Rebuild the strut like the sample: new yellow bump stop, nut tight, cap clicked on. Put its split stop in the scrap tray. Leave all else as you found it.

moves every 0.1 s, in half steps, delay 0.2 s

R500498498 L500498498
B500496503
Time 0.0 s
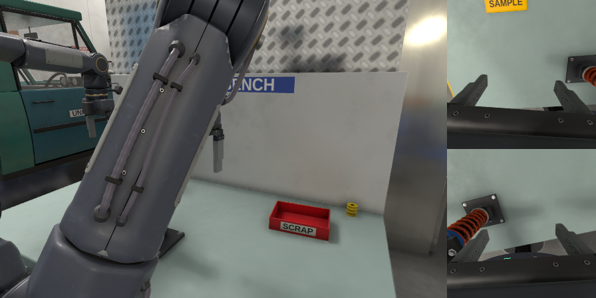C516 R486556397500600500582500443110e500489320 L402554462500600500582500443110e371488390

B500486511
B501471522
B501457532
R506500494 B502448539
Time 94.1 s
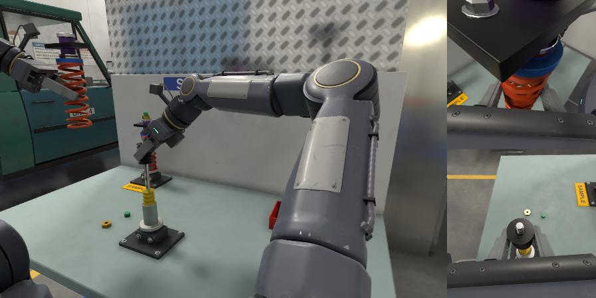C516 R449556414432569523531500595036e545513346 L412516419583553517520500402057e377491332

R502558498e504522514
R502542496e502518512
R502528496e502512508
R502520498500500500516e500510506
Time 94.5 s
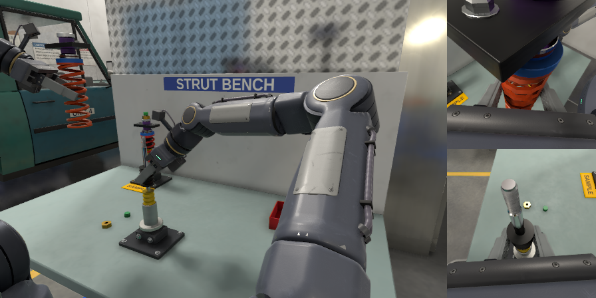C516 R449571414431569523531500595036e547519350 L412516419583553517520500402057e377491332

R502510498e500506504
Re500504502
hold
hold
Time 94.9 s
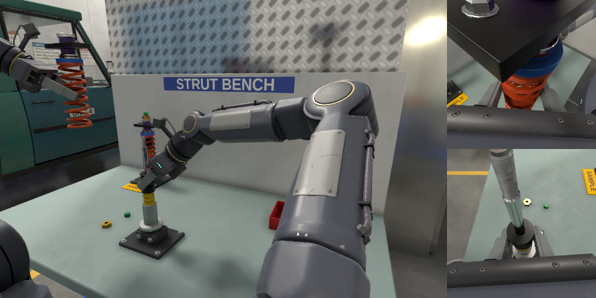C516 R449574414431569523531500595038e548520351 L412516419583553517520500402057e377491332

hold
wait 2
R508490494
R518478490
R536462484
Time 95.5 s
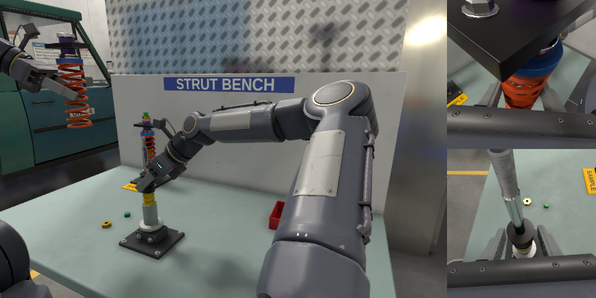C516 R449575414432569522531500595052e548520351 L412516419583553517520500402057e377491332

R550448481500502500500 L502494496
R560434473502506502500 L510494494
R564426463504508504500 L520492494
R564422455504512508500 L536490492
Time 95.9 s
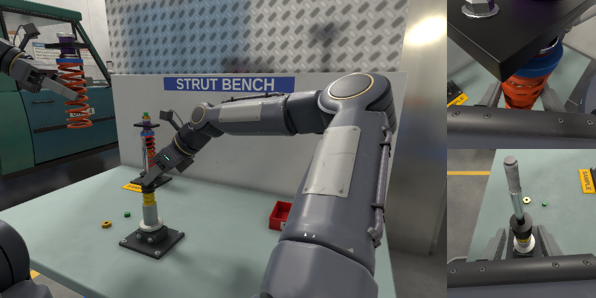C516 R457566411432569523532500595052e555514342 L412516419583553517520500402057e378491332

R559426451504516510500 L552490491
R557424447506518512500 L568492487
R557424447506518512500e537468400 L578490487
R557424449506518512500 L584488487
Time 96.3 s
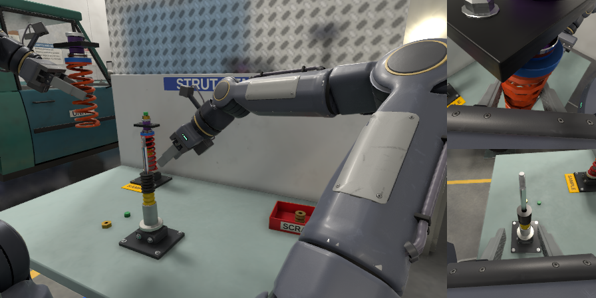C516 R470550402431564533542499591052e565505322 L421516418583553517520500402057e384487330

R557426449506518512500 L586488487
R551432451506516510500 L584490487
R542442458504514508500 L578490487
R532456470502510506500 L568498491
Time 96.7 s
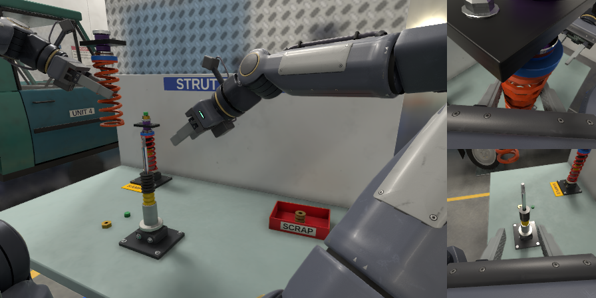C516 R482534391431557545554499584052e569498299 L439515416583553517520500402057e392483327

R520472480502506504500 L554510493
R508486490 L534528494
R502494496 L516544496
R500498498500500502500 L504554498
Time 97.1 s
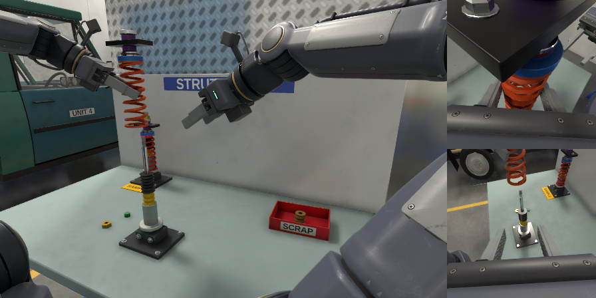C516 R488527386432553551560499580052e568497289 L453517414583553517520500402057e394482327

L498562498
L498562498e458518518
L498560496e452522521
L498550498e462522518
